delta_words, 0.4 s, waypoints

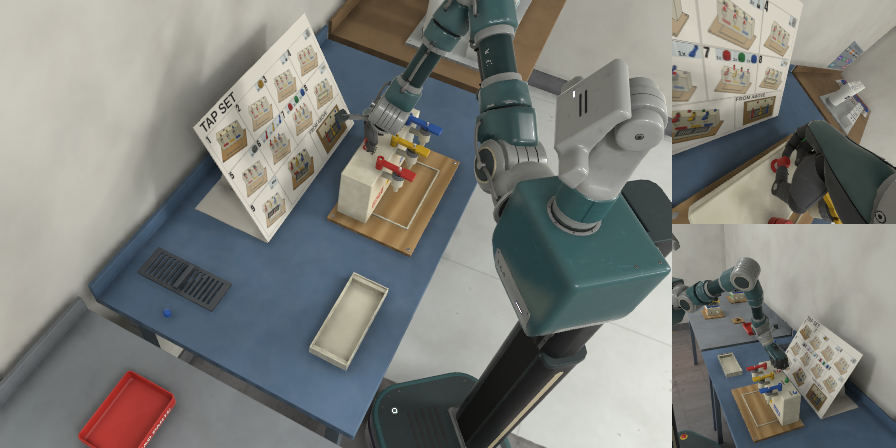R 154 1062 1043, 0 100 -1, -5 1 100, 5, tips 18 32 106, 19 59 109, 6 45 65, -10 42 58, -21 41 53. Base. Camera 2042, 5 80 59, 100 -7 0

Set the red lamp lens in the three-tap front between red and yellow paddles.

R left 1 down 10 close 4t499501499i501495497m500500500r500501499l500500500 B500500500
